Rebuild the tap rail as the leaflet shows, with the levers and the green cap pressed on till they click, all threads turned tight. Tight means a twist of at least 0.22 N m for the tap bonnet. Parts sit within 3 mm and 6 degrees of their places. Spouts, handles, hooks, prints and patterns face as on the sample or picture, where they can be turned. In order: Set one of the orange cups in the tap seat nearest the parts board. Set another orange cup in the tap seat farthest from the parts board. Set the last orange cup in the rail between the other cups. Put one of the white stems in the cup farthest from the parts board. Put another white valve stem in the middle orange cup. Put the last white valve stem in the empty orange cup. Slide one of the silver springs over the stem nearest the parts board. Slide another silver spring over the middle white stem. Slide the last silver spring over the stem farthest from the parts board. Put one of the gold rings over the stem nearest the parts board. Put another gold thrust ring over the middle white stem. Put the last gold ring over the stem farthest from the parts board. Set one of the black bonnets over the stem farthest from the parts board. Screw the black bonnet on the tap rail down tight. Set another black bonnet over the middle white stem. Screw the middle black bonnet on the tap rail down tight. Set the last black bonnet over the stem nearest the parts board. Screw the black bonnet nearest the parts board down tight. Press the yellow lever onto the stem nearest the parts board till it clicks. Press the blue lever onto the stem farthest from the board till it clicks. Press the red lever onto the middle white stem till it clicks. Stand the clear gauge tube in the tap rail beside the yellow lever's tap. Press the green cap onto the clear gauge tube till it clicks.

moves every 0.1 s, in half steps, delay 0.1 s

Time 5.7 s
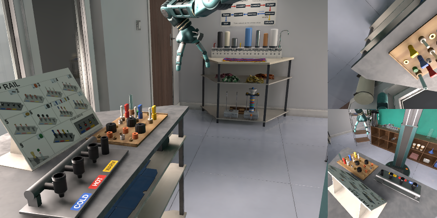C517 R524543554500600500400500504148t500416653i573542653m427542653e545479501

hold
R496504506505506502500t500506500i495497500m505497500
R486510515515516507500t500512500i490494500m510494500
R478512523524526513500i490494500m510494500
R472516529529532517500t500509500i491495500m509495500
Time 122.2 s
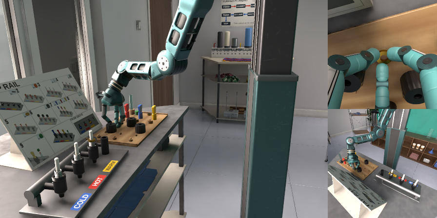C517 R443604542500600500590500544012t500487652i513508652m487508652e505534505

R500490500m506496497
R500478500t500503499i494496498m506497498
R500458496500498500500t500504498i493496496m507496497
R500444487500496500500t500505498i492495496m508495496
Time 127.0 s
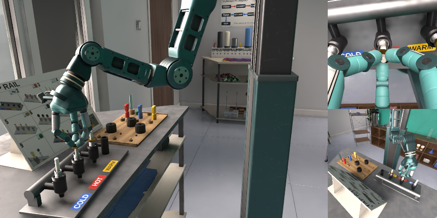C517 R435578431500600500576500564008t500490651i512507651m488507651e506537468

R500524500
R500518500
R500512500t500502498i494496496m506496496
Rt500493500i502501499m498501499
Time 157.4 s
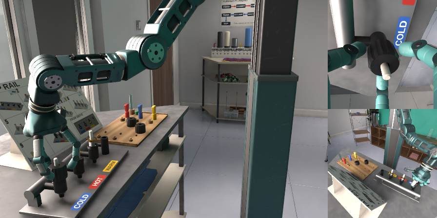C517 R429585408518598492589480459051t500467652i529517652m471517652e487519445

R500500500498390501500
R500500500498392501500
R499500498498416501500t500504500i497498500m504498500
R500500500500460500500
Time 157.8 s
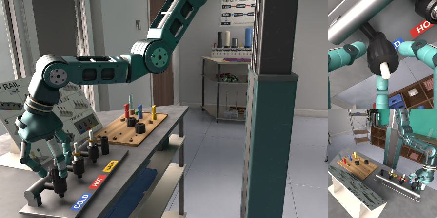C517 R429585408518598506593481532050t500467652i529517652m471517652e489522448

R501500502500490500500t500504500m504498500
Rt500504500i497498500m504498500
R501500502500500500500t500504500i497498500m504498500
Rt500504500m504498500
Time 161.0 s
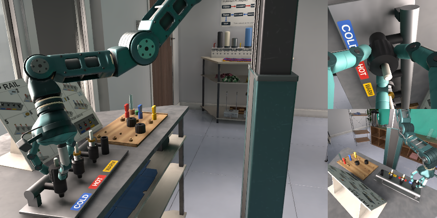C517 R430585408492598517455481587036t500474652i523513652m477513652e482517448

R495498503501610502500
R495498503501610502500
R496498502501608502500
R497498504502610504500
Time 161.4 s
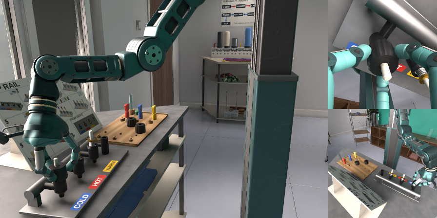C517 R430585408507598518533481592036t500474652i523513652m477513652e487521450

R497498504501586502500m519487490
R498498501501542502500m519487490
Rm519487490
Rt500513495i485491493m516489493
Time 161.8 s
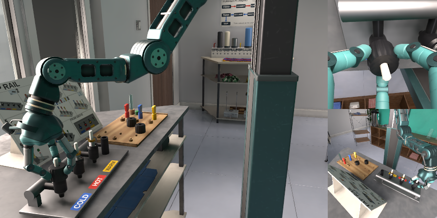C517 R429585408513598514567481572036t500474652i523513652m477513652e488522450

Rt500515494i483490491m518488491
Rt500508497i491495496m510494496
Rt500501500i499500500m501500500
Rt500499500i501500500m499500500
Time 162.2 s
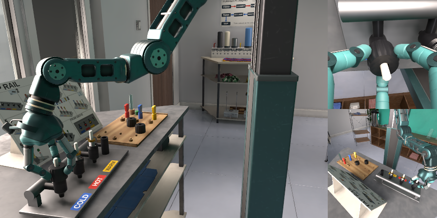C517 R429585408513598514566481572037t500474652i523513652m476514652e488522450

Rt500498500i501501500m499501500
Rt500498499i501501499m499501499
Rt500497500i502501500m499501500
Rt500495500i504502500m497502499
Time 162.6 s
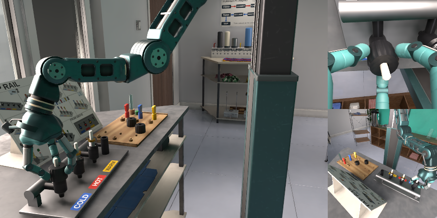C517 R429585408512598514566481572042t500471652i525514652m474515652e488522450

Rm497502500
hold
hold
R501502502499474498500t500499500
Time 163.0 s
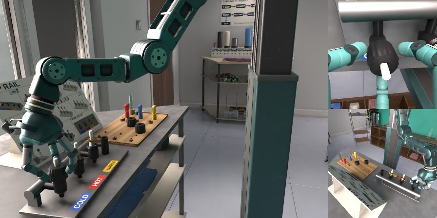C517 R429585408513598514566481572049t500467652i528516652m471517652e488522450

R503502501499430498500
R504500500500400500500
R502500499500392500500
R500500500500390500500
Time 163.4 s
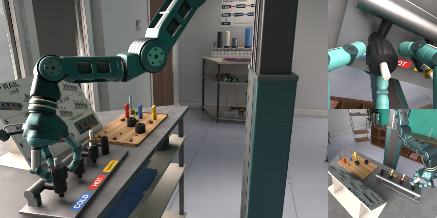C517 R430585408502598520509480598050t500466652i528516652m471517652e486520450

R500500500500390500500
R503500501499390498500
R503498501499390498500
R501500502500390500500
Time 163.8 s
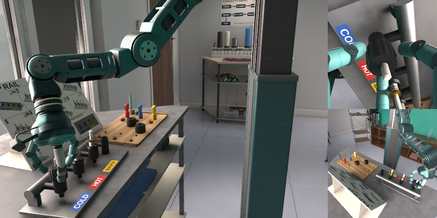C517 R430585408487598514434481572050t500466652i528516652m471517652e481516447

R501500502500390500500
R501498502499390498500
R501498502499390498500
R499500503500390500500
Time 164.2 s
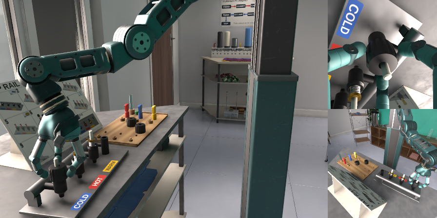C517 R430585408481598500402481499050t500466652i528516652m471517652e477510444

R499500503500390500500
R498498501500390500500
R500500500500390500500
R498500501500390500500
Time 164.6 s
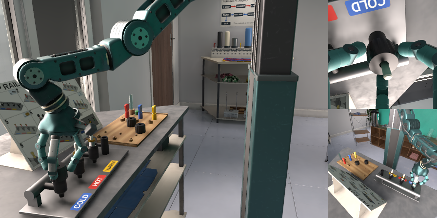C517 R430585409487598485435481427050t500466652i528516652m471517652e478509441

R498500501500390500500
R498500501500390500500
R499500498500390500500
R499500498500392500500
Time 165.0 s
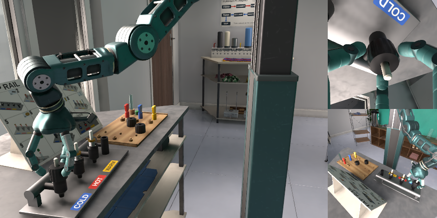C517 R429585409503598481510480402050t500466652i528516652m471517652e482513441

R499500498501392502500
R499500498501390502500
R500500500500388500500
R500500500500390500500
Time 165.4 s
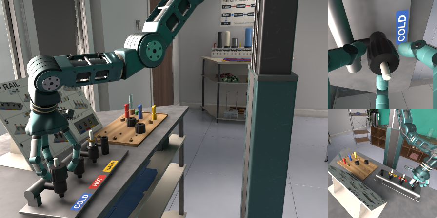C517 R429585408516598489579481442050t500466652i528516652m471517652e486518444

R499500498500392500500
R499500498500392500500
R500502500498390501500
R500500500498416501500t500504500i497498500m504498500
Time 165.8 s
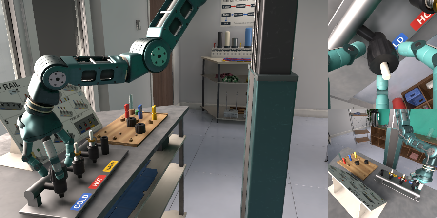C517 R429585408519598504596481519050t500466652i528516652m471517652e489522448

R500500500500458500500
Rt500504500m504498500
Rt500504500i497498500m504498500
Rt500504500i497498500m504498500
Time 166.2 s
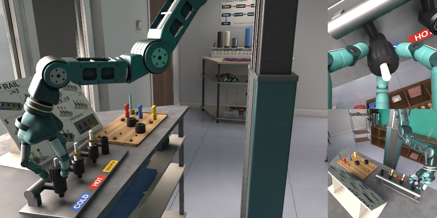C517 R429585408518598507591481536042t500471652i525515652m475515652e489522449

Rt500504500m504498500
Rt500504500i501501500m499500500
Rt500505498i494496498m508496497
Rt500511496i486492494m516491493
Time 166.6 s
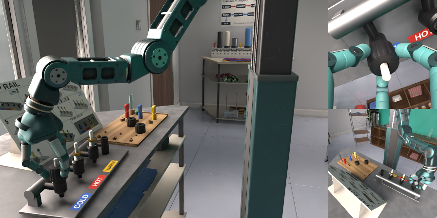C517 R429585408518598507591481536039t500474653i525514652m475514653e489522449

Rt500516493i479488490m522487489
R501498502500524500500
R500498504500570500500
R500500504500600500500t500512495i484491493m518490492
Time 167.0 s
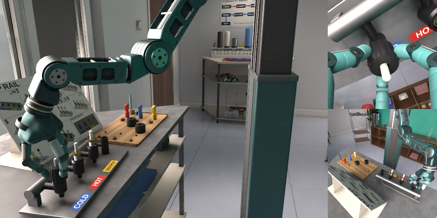C517 R429585408519598502597481513036t500475652i523513652m477513652e489522448

R502498504500608500500t500510496i486492494m516491493
R502498504500610500500t500512495i484491493m518490492
R501500502502610499500t500514494i482490491m520489490
R503498501502610499500t500515494i481489491m521488490
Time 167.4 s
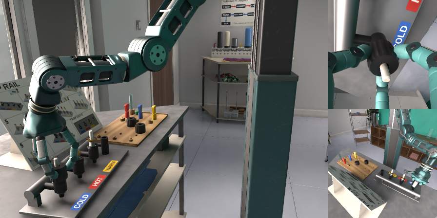C517 R429585409515598488576481438036t500475652i523513652m477513652e486518445

R503498501500610500500
R502498499500610500500
R502498499500610500500
R502498499500610500500
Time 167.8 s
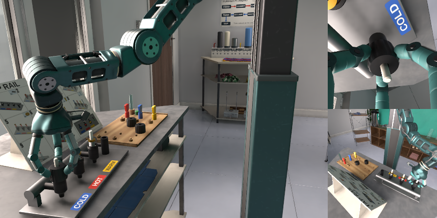C517 R430585409501598481505481402036t500475652i523513652m477513652e482513442

R501498497500610500500
R501498497500610500500
R501498497500610500500
R498498496497610499500
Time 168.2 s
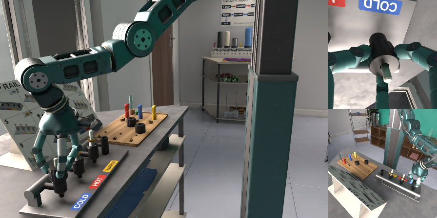C517 R430585409486598487431481430036t500475652i523513652m477513652e478509441

R498498496498610501500
R498498496498610501500
R496498497498610501500
R496498497498612501500
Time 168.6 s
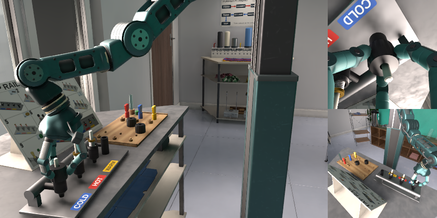C517 R430585408481598502402481503036t500475652i523513652m477513652e477510443

R495498498498612501500
R495498498499610503500
R495498498499612503500
R494498501499612503500
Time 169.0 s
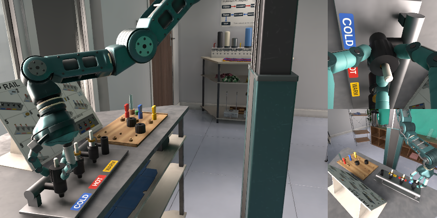C517 R430585408489598516437481575036t500474652i523513652m477513652e481515447

R494498501499612503500
R494498501499612503500
R495498503499612503500
R496498505500612504500
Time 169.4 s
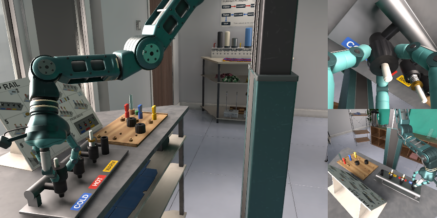C517 R430585408504598519513480597036t500474652i523513652m477513652e485520450

R496498505502610504500
R497498504501584502500
R499498503499542503500
hold
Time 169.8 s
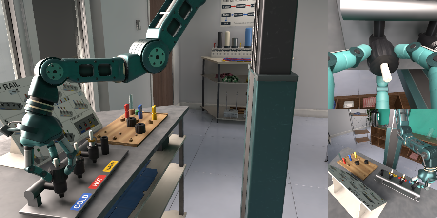C517 R429586408514598514566481573036t500474652i523513652m477513652e488522450

R498498501
hold
Rt500512495i484491493m517490491
Rt500510496i487493494m514492493
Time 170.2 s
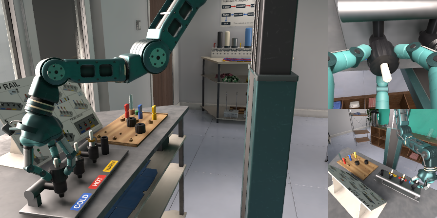C517 R429586408513598514566481572036t500475652i523513652m477513652e488522450

hold
R499496503
hold
Rt500511496i486492494m516491493
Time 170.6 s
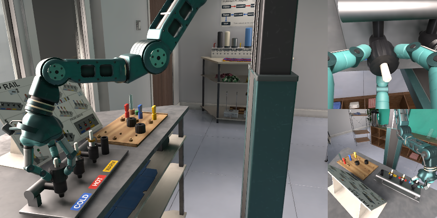C517 R429586408513598514566481573036t500474652i523513652m477513652e488522450

Rt500513495i484491493m518490491
Rt500514494i482490492m520489490
Rt500511496i486492494m516491493
Rt500504499i495497498m506497498
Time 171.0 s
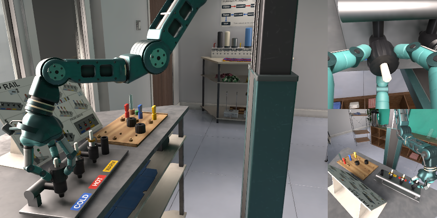C517 R429585408513598514566481573036t500474652i523513652m477513652e488522450

Rt500499500i501500500m499500500
Rt500499500i501501500m499501500
Rt500498500i502501500m499501500
Rt500498500i502501500m498501500
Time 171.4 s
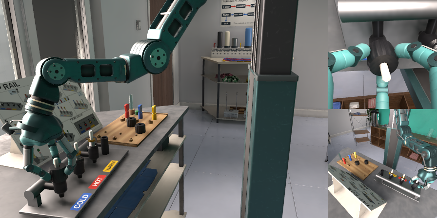C517 R429585408513598514566481573041t500472652i524514652m474515653e488522450

Rt500495500i504502500m496502500
Rm496502499
Ri503502500
Rm499501500
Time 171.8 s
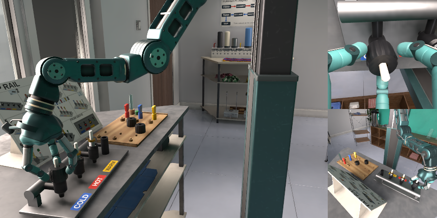C517 R429585408513598514566481573049t500467653i528516652m471517652e488522450

R500500500500492500500
R502500499500454500500
R503502501500412500500
R503502501500394500500
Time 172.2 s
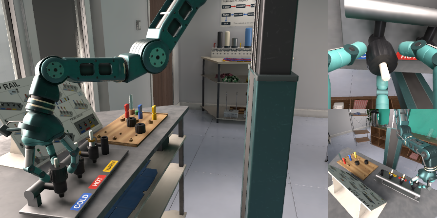C517 R430585408508598518538481590050t500467652i529517652m471517653e487521450

R502500499500390500500
R502498499500390500500
R501500502500390500500
R501500502499390498500
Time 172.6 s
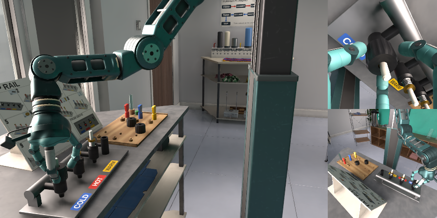C517 R430585408492598518459480589050t500467652i529517652m471517653e483518449

R501500502499390498500
R501498502500390500500
R501498502500390500500
R501500502500390500500
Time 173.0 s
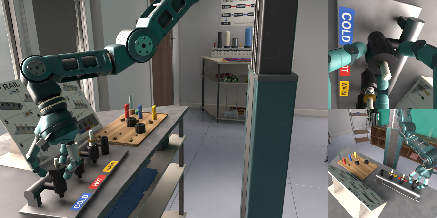C517 R430585409481598506406480529050t500467652i529517652m471517653e478512445

R501500502500390500500
R498498501500392500500
R498498501500392500500
R498500501502390499500
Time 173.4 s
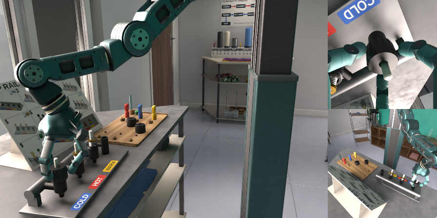C517 R429585409483598490415480451050t500467652i529517652m471517653e477509442

R501502502502390499500
R498500501500390500500
R498500501500390500500
R497498499500390500500
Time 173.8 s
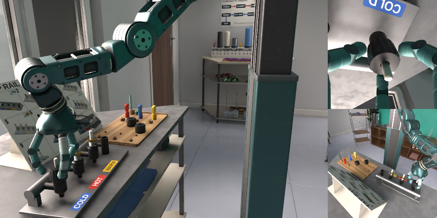C517 R429585409496598481480481404050t500467652i529517652m471517653e480511441

R500500500500390500500
R499500498500390500500
R499500498500392500500
R499500498500392500500
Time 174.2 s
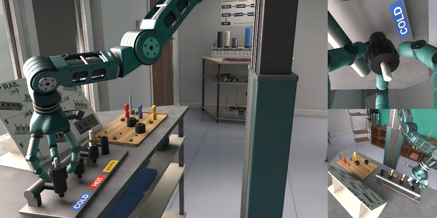C517 R429585409512598484557480420050t500467652i529517652m471517653e484516443

R499500498500390500500
R500500500500390500500
R500500500498390501500
R501500497498390501500
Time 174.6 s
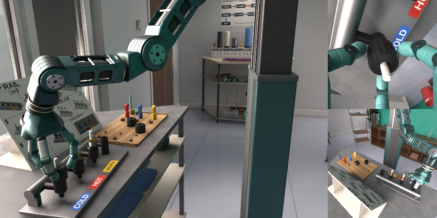C517 R429585408520598498597480489050t500467652i529517652m471517653e488520447

R500500500498398501500t500503500i498499500m503498500
R498500501499436503500t500505500i496498500m505497500
Rt500505500
R500500500500496500500t500505500i496498500m505497500
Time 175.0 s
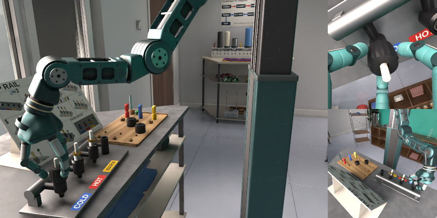C517 R429585408517598507591482536043t500471652i526515652m474515653e489522449

Rt500505500i496498500m501500499
Rt500505500i496498500
Rt500502499i497498499m505497498
Rt500507497i491495496m513493496
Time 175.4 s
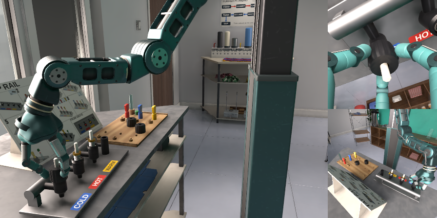C517 R429585408517598507591481537039t500474653i524514653m474515652e489522449

Rt500511495i486492493m518490493
hold
R501500502500508500500
R501500502502546499500
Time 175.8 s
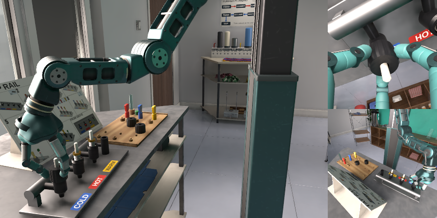C517 R429585408517598506592481534036t500475652i523513652m476514652e489522449

R500500504501588497500
R502500504500608500500
R502500504501610502500t500511496i486492494m517490493
R501500502502610499500t500513495i484491493m519489492
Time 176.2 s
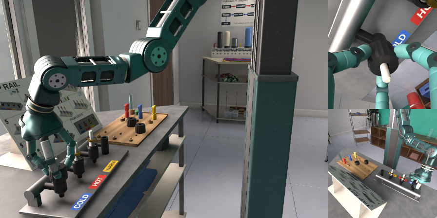C517 R429585409518598493591481464036t500475652i523513652m476514652e488520446

R501500502502610499500t500515493i482490491m521488490
R503500501500610500500i481489490
R502498499500610500500
R502498499500612500500m521488490
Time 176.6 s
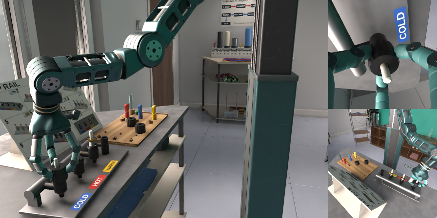C517 R430585409507598482535481408036t500475652i523513652m476514652e484515443

R501498497500610500500
R499498498499610498500
R499498498499612498500
R498498496500610500500
